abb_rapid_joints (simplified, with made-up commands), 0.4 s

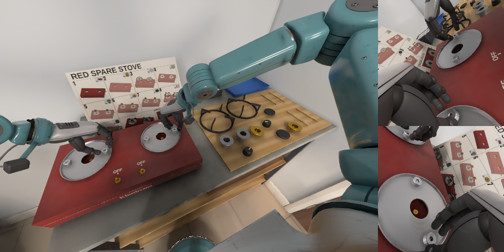R joints 133 37 -127 117 76 -39 46, 511 -109 928, 2 -8 -100, 75 66 -4, 23, tips 15 27 124, 24 66 126, 7 66 125. L joints 122 52 -118 109 112 -33 -17, 513 140 927, 1 -11 -99, -47 88 -11, 22, tips 16 -28 124, 24 -66 126, 6 -65 125. Torso joints 223. Base. Head -23 46. Camera 179 -31 1277, 64 -27 -72, -39 -92 0
T_ROB_R: MoveAbsJ [133.1,36.6,-126.8,117.2,75.6,-38.6,45.6], v10, fine, tool0;
T_ROB_R: g_MoveTo 23.4;
T_ROB_R: Set_thumb [14.6,27.4,124.3];
T_ROB_R: Set_index [23.8,65.8,125.8];
T_ROB_R: Set_middle [6.7,66.0,125.3];
T_ROB_L: MoveAbsJ [121.9,51.6,-118.2,109.3,112.3,-32.8,-16.9], v10, fine, tool0;
T_ROB_L: g_MoveTo 22.4;
T_ROB_L: Set_thumb [15.6,-28.2,124.4];
T_ROB_L: Set_index [24.3,-65.7,125.7];
T_ROB_L: Set_middle [6.2,-65.5,125.3];
Set_torso [222.5];
Set_base [0.0,0.0,0.0];
Set_head [-22.8,45.8];

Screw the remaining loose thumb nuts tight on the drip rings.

T_ROB_R: MoveAbsJ [121.6,41.5,-113.7,106.6,104.8,-42.9,-9.3], v150, fine, tool0;
T_ROB_R: g_MoveTo 23.3;
T_ROB_R: Set_thumb [14.6,27.0,124.7];
T_ROB_R: Set_index [23.7,65.7,125.9];
T_ROB_R: Set_middle [6.8,66.1,125.3];
T_ROB_L: MoveAbsJ [129.2,50.4,-125.1,120.4,71.8,-33.5,46.4], v150, fine, tool0;
T_ROB_L: g_MoveTo 22.2;
T_ROB_L: Set_thumb [15.4,-28.2,124.4];
T_ROB_L: Set_index [24.3,-64.9,125.7];
T_ROB_L: Set_middle [6.2,-65.3,125.3];
Set_torso [221.3];
Set_base [0.0,-0.1,0.0];
Set_head [-22.7,45.8];
